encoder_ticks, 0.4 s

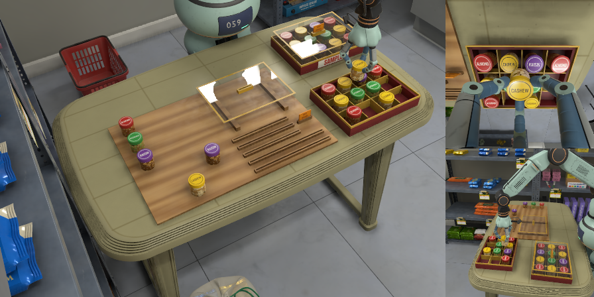R joints -18 45 81 -4 46 -40, 540 178 130, -1 -1 -100, 50 87 -1, 39, tips 0 -27 146, 24 14 146, -24 14 146. Torso joints 274. Base. Camera 1420 -711 1048, -62 28 -73, 47 88 -6
1847,2563,2972,2006,2577,1593,39,0,-27,146,24,14,146,-24,14,146,274,0,0,2048

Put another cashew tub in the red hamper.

1785,2658,2777,2005,2677,1651,24,0,-10,139,1,2,135,-2,2,135,274,0,0,2048
